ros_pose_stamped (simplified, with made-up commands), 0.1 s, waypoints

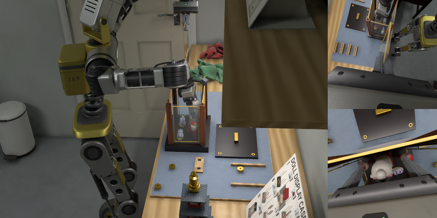R 426 -77 159, 25 -5 -97, -21 -98 0, 105. L 432 228 414, -12 -52 -84, -98 22 1, 3. Base. Camera 217 -1663 1186, 4 84 -54, 99 -8 -6
right_pose: {position: {x: 0.4255, y: -0.0771, z: 0.1588}, orientation: {x: 0.986, y: -0.105, z: 0.130, w: 0.013}}
right_gripper: {position: 0.1052}
left_pose: {position: {x: 0.4315, y: 0.2281, z: 0.4143}, orientation: {x: 0.600, y: -0.750, z: 0.172, w: 0.221}}
left_gripper: {position: 0.0027}
base: {forward: 0.0000, left: 0.0000, turn_left: 0.000}

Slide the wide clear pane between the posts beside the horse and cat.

right_pose: {position: {x: 0.4251, y: -0.0773, z: 0.1598}, orientation: {x: 0.986, y: -0.106, z: 0.130, w: 0.013}}
right_gripper: {position: 0.1050}
left_pose: {position: {x: 0.4314, y: 0.2280, z: 0.4152}, orientation: {x: 0.598, y: -0.751, z: 0.173, w: 0.221}}
left_gripper: {position: 0.0000}
